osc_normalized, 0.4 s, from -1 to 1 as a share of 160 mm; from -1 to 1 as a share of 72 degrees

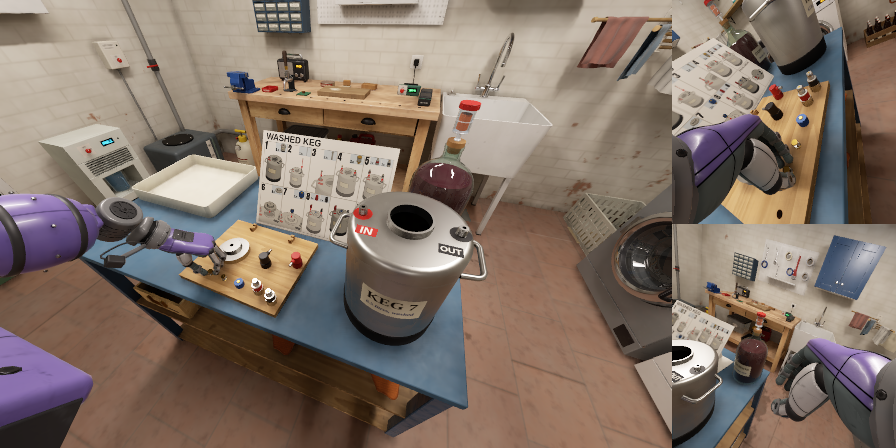R 435 -314 392, 17 32 -93, 97 10 21, 20, tips 15 29 125, 24 64 125, 6 64 125, -10 40 66. L 405 454 34, 0 0 -100, -61 79 0, 13, tips 15 -33 125, 24 -60 125, 7 -61 125, -10 -40 66. Base. Head 18 43. Camera 176 26 522, 70 23 -68, 32 -95 0

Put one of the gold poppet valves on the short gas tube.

[0.000, 0.000, 0.000, 0.000, 0.000, 0.000, 0.58, 0.000, 0.000, 0.000, 0.000, 0.000, 0.000, 0.000, 0.000, 0.000, 0.000, 0.000, 0.000, 0.000, 0.000, 0.000, 0.000, 0.000, 0.000, 0.94, -0.005, -0.013, 0.001, 0.001, 0.040, 0.001, -0.006, 0.008, 0.001, 0.000, 0.000, 0.000, 0.000, 0.000, 0.000, 0.000, 0.000]
